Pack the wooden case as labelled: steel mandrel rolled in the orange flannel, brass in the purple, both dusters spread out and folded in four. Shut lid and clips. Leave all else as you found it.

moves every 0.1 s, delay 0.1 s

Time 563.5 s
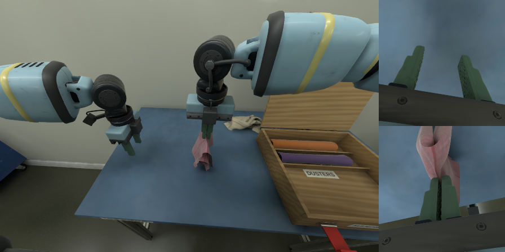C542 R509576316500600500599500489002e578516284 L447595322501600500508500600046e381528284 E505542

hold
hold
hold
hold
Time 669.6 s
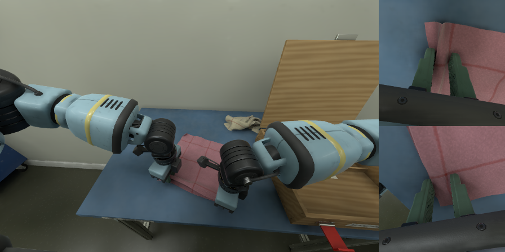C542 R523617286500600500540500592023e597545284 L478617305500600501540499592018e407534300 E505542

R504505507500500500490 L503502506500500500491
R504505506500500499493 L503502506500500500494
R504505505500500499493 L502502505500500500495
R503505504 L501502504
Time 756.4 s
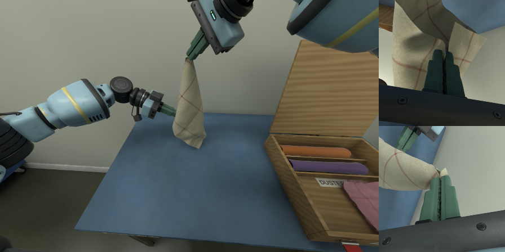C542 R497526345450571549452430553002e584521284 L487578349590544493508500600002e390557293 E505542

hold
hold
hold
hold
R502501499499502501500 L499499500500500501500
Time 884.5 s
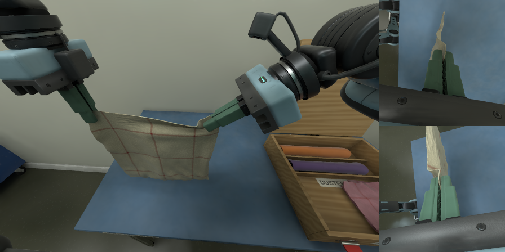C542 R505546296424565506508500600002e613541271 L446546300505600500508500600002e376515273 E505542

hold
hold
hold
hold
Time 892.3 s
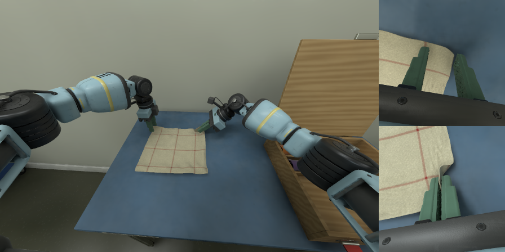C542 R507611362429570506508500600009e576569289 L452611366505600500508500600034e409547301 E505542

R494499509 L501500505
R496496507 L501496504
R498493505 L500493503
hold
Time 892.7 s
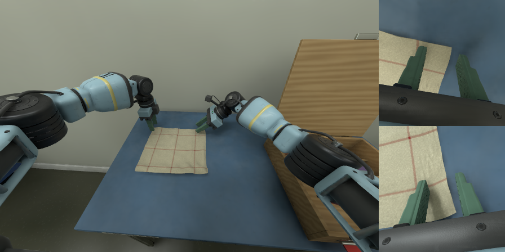C542 R505611366429570505508500600036e569568290 L452611368505600499508500600040e412548302 E505542

R500498501
R500500501
hold
hold
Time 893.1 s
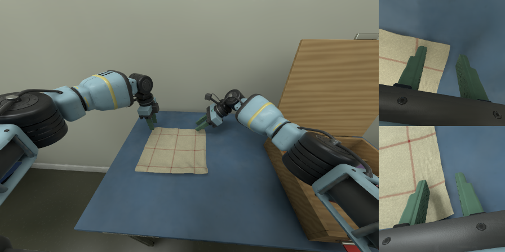C542 R505610367429570505508500600036e567567291 L452609369505600499508500600040e412547302 E505542

R501495498500500498500 L499495499
R503491496500500497497 L498490496500500500496
R504486492500500495500 L497486492
R504485487499500493500 L495486487500500500492
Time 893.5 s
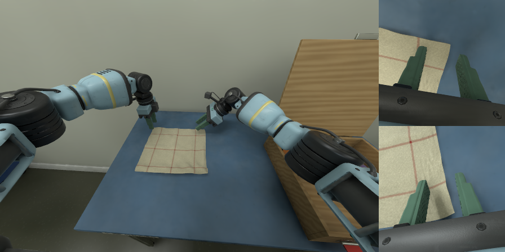C542 R505608366431572506508500600033e569565291 L451607368505600500508500600040e411546301 E505542

R502486479499500490500 L494488480500500498500e475489492
R499490471499500487493 L492491473499500497487e468490487
R497493462498500484500 L490494464499500496500e461492482
R495494456498500483497 L490494458500500495495
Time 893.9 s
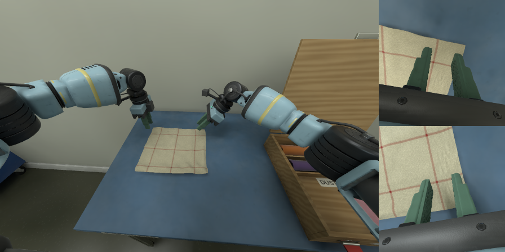C542 R506602355445583505508500600026e581558289 L448602358508600499508500600027e395541295 E505542

R493496451498500483500 L490497453499500495500
R492496450498500483496 L490497452499500495497
R493498452498500484500 L492498454499500495500
R494500455498500484500e498491500 L495500456499500494500e470501474
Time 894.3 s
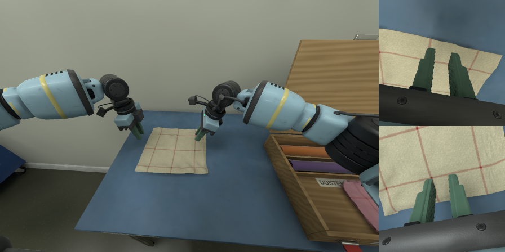C542 R504601337465594503508500600019e584552289 L444601340514599499508500600019e381541287 E505542

R495504458498499485500e489483503 L497503459499500494500
R495507461498499486496 L497506461499500495496
R496509465499500488500 L497508465499500495500
R496511469499500490500 L498509470499500496500
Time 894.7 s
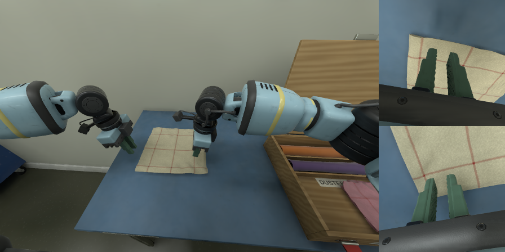C542 R502602318487599501508500600015e580545290 L442602322522598499508499600015e369543276 E505542

R498509477499500492500 L499507477499501497500
R499506484499500494500 L500505484499501498500
R500503492 L500503492
hold
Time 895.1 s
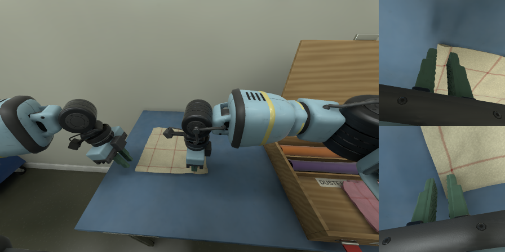C542 R501606308499600500508500600015e575544291 L442605311527596498509500600015e364545269 E505542

hold
R500501503500500500503 L505501502500500502503
R501502506499499500508 L510501505500499504508
R502504509 L514503507499499507500
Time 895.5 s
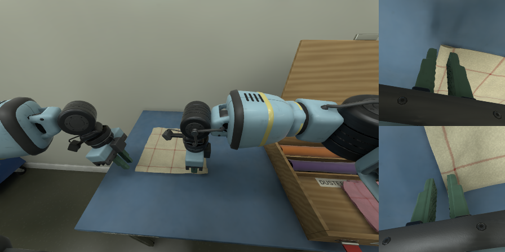C542 R501607307500600500508500600018e575544291 L442606311526597498508500600015e364545270 E505542

R503504512499499500508 L517504509499500509515
R503505512499499500500 L517505510499500511500e528490529
R503506510498499500500 L515505509499499511500
R502507508 L513506508500499509500
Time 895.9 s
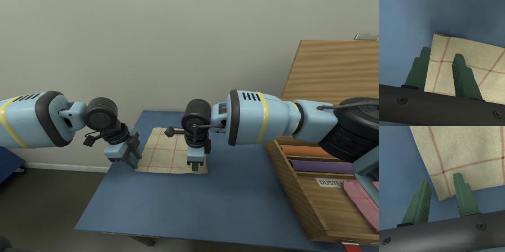C542 R502609312500600498506502600031e574546292 L450608315511599496507503600030e377542284 E505542

R501507507 L510507506500500507500
R501507505 L507508505501500505500
R501506504 L505507504501500503500
R501505503 L502506503500500502500
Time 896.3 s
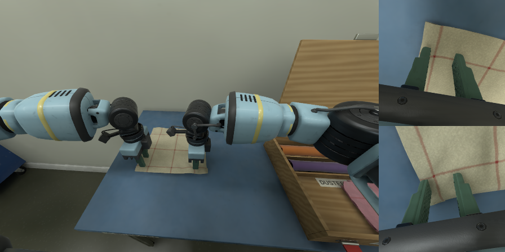C542 R502611315500600497506503600031e574547292 L454610317502600497506503600030e383542288 E505542

R500504501 L501505501500501502500
R500506500 L500506500
R500508500 L500508500
R500508500 L500508500
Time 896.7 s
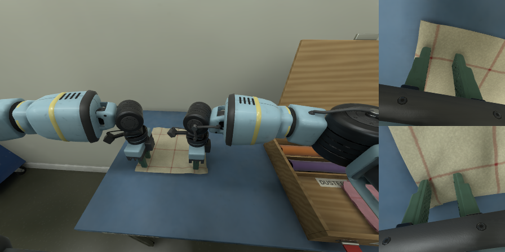C542 R502613316500600497506503600031e574549292 L454613318499600497507503600030e386542290 E505542

R500506500 L500506500
R500504500 L500505500
R500504500 L500504500
hold
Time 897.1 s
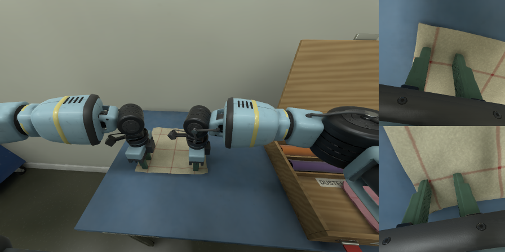C542 R502616316500600497506503600031e573550292 L454615319499600497507503600030e386544290 E505542

hold
R500504500500500500490 L500503500500500500490
hold
L500503500499500500494
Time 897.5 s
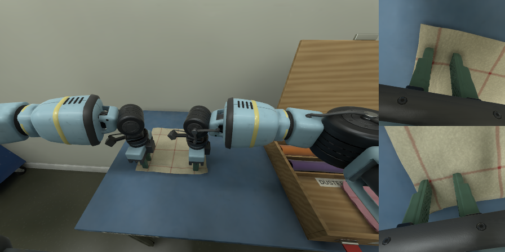C542 R502616316499600498506502600023e574550292 L454615319499600498507502600021e386544290 E505542

R500504500500500500497
hold
hold
R500504501499500500491 L499503501500500500491
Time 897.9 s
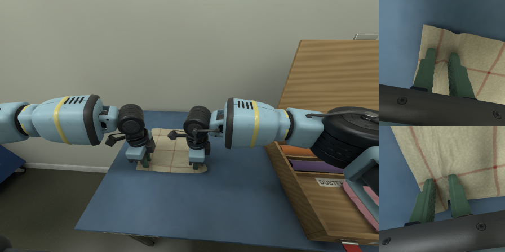C542 R502616316499600498506502600019e574550292 L454615319499600497507503600018e386544291 E505542

hold
hold
hold
R501504500500500499495 L500503500500499500495
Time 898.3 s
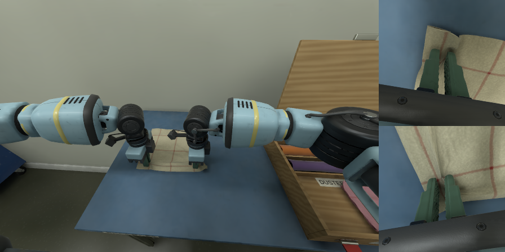C542 R502616316499600497506503600010e573550292 L454615319500600497507503600009e386544291 E505542

R501504500500500499495
L499503500500500500500
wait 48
R501504500
hold
hold
R501502500 L499502500
R501500500 L499500500
R501498500 L499499500
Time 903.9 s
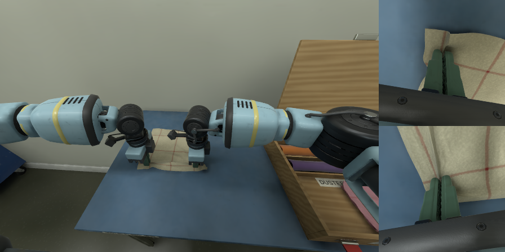C542 R502616316500600497506503600002e573550292 L454615318500600497507503600002e385544290 E505542

R500496499 L500497499
R500495494 L499496494
R500496488 L499495488
R499497484 L499497484
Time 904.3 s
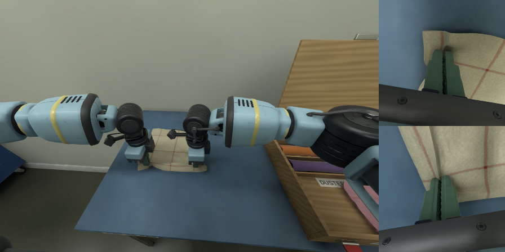C542 R502614314500600497506503600002e574549292 L454614316500600497506503600002e384543289 E505542

R499498482 L498498482e493496495
R499499480e504495499 L498499480e494496495
R499499479 L499499479e493497495
R499499479500500500500 L499499479
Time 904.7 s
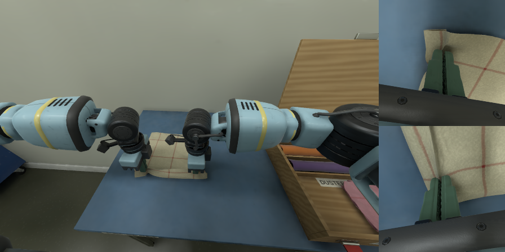C542 R502613306500600497506503600002e576547291 L454613308500600497506503600002e382542287 E505542

R499501480 L499500480
R499500484 L499499484
R499500488 L499500488
R500500493 L499500493
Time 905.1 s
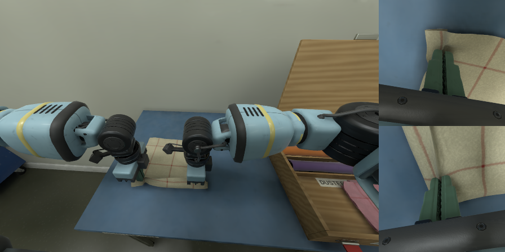C542 R501613299500600497506503600002e576547291 L453613301500600498506502600002e380542286 E505542

R500500498
hold
hold
R500498501499501500500 L500497502499501500500
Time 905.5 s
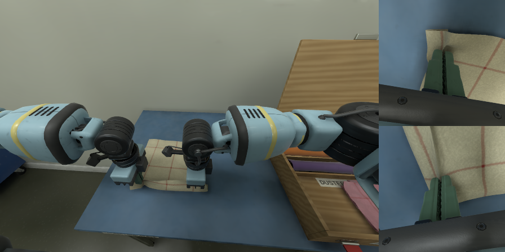C542 R501613297500600497506503600002e576547291 L453613300500600497506503600002e379542285 E505542

R500495502498502500500 L500494504498501500500
R500491504497502500500 L501490507496502500500
R501489506495502501500 L501488510495502501500
R501487510492502501500 L501486514493502501500
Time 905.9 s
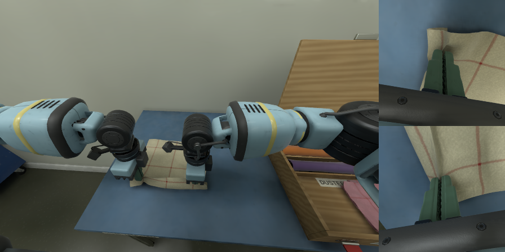C542 R501610298499600493508507599002e576547291 L453609302500600493509507599002e380541286 E505542

R502486514490501501500 L502485517490501501500
R502488516489500501500 L502487519489500501500
R502491518488500501500 L502491520488500502500e518498512
R502495518487500501500 L502495519487500502500e521498513
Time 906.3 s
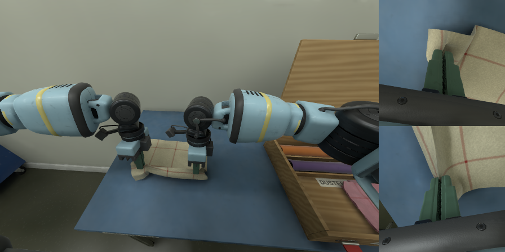C542 R502605304497598478509522597002e576547291 L454604309498598478510522597002e385540289 E505542

R502498518487500502500 L502498518487500501500
R502500517487500502500 L501500517487500501500
R501500516487500501500 L501500517487500502500
R501502515487500501500 L502502517487500502500
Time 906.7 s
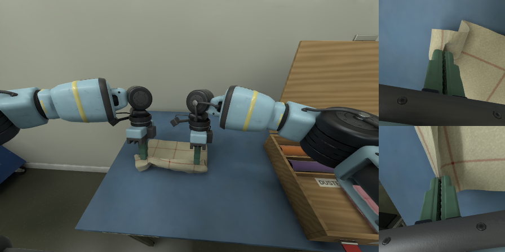C542 R503604312495591459508541591002e570551293 L455603317496591459509541591002e394541295 E505542

R502505514488500501500 L502506515487500502500
R502509513488500501500 L501510514488500502500
R502511512488500501500 L501512513488500501500
R501513511488500501500 L501514512489500501500
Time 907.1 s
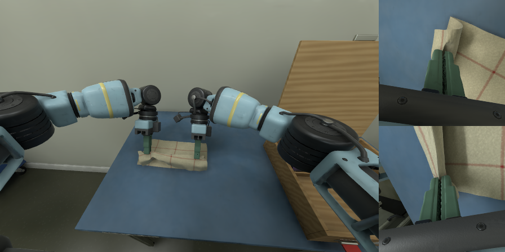C542 R503607318494581442507558581002e559555293 L456606324494581442508558581002e405547300 E505542

R501512510490500501500 L501514510490500502500
R501512505492500500500e459507494 L500512508492500502500
R501507505e464501494 L500509506495500501500
R501501506e475499495 L500507504497500500500
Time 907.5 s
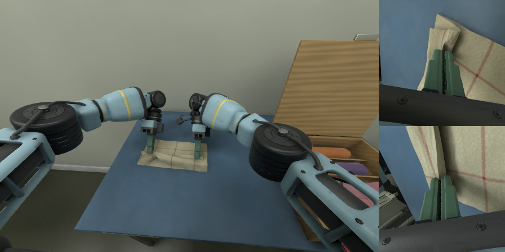C542 R504612322493572431507570571002e538560290 L456611328492572431507570571002e419555303 E505542

Re486499497 L500504503
R500500501
hold
hold
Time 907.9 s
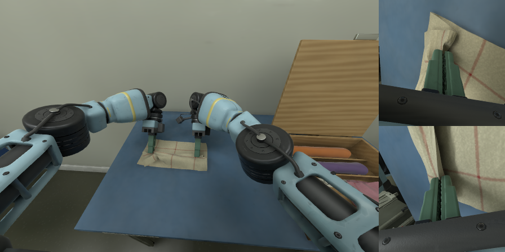C542 R504612323493572431507569572002e534560289 L456612329493571430507570571002e421556303 E505542

hold
R501500501501500501500 L500500501
R501501503502500500500 L500500502
R502501504503501500500 L500501503501500500500
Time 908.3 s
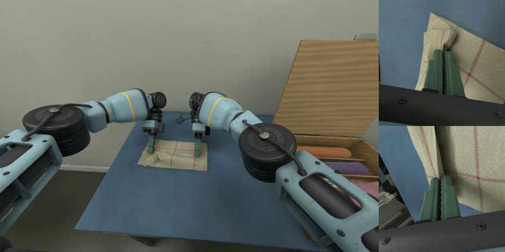C542 R504612323493573432506569572002e536559290 L456612329493571430507570571002e421556303 E505542

R501502505504500500500 L500501504502500500500
R502501506505500500500 L500500505502500500500
R502502506505500499500 L500500505502501500500
R502502505504501499500 L500501504502501500500
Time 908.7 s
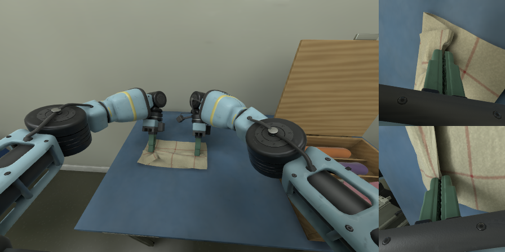C542 R504613325493577437507563577002e540556291 L456612331493573432507568573002e423556304 E505542

R501501503 L500501503
R501500502501500500500 L500500502501500500500
hold
L499500500
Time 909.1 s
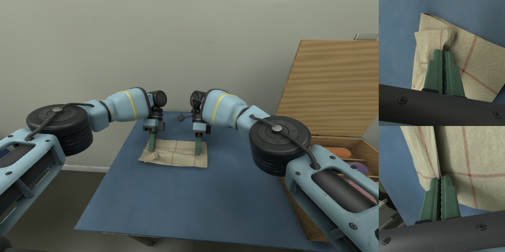C542 R504613326493579439508562578002e541556291 L457612332493574433507567574002e423556304 E505542

hold
R501500500500500500510 L499500500500500500510
R501500499 L499499499
R500499497500500500516 L500499497500500500517
R499498496e506492503 L501498497
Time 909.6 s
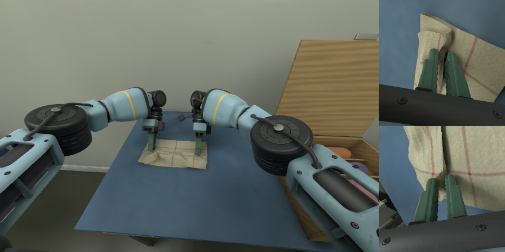C542 R505613326492579439508562578012e542556292 L456612332493574433507567574012e422556304 E505542

R499498497 L500498497500500500503
R500498498 L499498497
R500498498 Le498495500
L500499499
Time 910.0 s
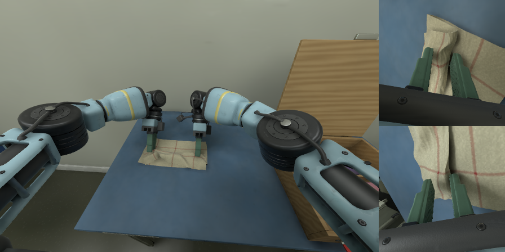C542 R504612325492579439508562578022e545553292 L456611331493574433507567574024e420555303 E505542

R500500500500500500503
hold
hold
hold
